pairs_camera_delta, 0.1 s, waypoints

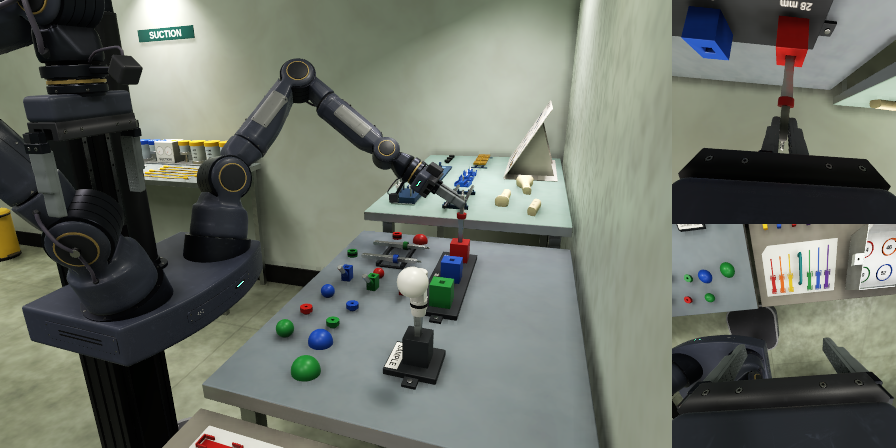R -295 -38 585, 4 95 31, -39 30 -87, 110. L 308 -55 1168, 81 56 -17, 39 -30 87, 11. Base. Camera 1294, -4 -95 -31

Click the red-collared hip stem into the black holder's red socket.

R: position x=-1 y=+0 z=+0 rotation rx=+0.0 ry=+0.0 rz=-0.1 | L: position x=+0 y=+7 z=+2 rotation rx=+0.4 ry=-0.5 rz=+1.0 grip=-11 | base forward=+1 left=+0 turn_left=+0.0
